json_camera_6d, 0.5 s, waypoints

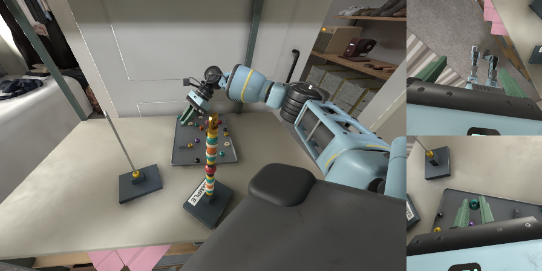R -80 -61 613, -60 76 24, -46 -58 68, 21. L -267 175 67, 0 76 65, 73 -44 52, 110. Base. Head -43 40. Camera 464, 0 -76 -65
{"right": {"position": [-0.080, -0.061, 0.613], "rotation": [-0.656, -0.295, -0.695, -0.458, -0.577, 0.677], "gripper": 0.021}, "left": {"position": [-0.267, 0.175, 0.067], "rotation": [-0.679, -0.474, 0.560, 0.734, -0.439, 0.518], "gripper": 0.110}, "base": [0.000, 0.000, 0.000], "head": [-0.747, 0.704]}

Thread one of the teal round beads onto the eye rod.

{"right": {"position": [-0.119, -0.083, 0.498], "rotation": [-0.651, -0.300, -0.698, -0.458, -0.578, 0.675], "gripper": 0.016}, "left": {"position": [-0.267, 0.175, 0.067], "rotation": [-0.679, -0.474, 0.560, 0.734, -0.439, 0.518], "gripper": 0.110}, "base": [0.000, 0.000, 0.000], "head": [-0.744, 0.704]}
